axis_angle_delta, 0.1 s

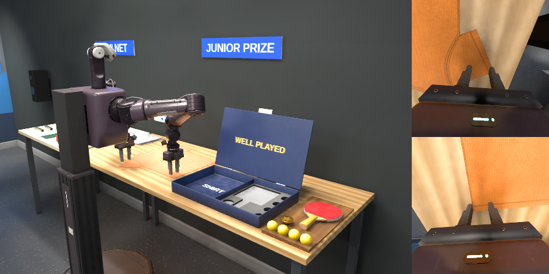R 341 -208 833, 0 0 -100, 100 0 0, 36. L 258 132 848, 0 0 -100, -100 -5 0, 40. Base. Camera -780 -1523 1500, 70 67 -27, 69 -72 -1

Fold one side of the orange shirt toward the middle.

right position: 0.0 0.0 -0.6; rotation: 0.86 -0.32 0.40 0.1
left position: -0.5 0.0 -1.9; rotation: 0.00 0.02 -1.00 2.5
base: 0.0 0.0 0.0
